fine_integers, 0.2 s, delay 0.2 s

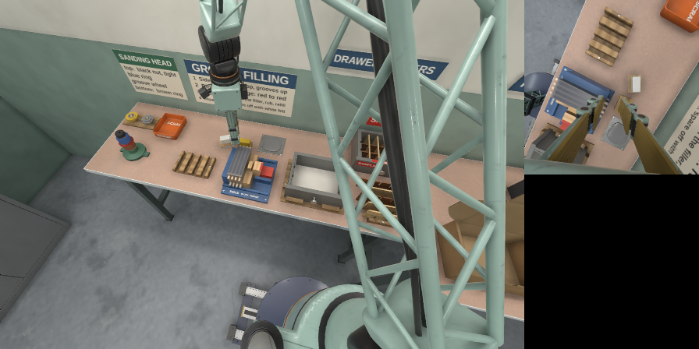R 577 462 139, -1 -1 -100, 94 33 -1, 40. Camera 47 226 760, 51 12 -85, 23 -97 0
57680,46168,13862,-18203,-25569,244,4048

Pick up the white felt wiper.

62589,52767,11108,-16156,-26930,-114,4052
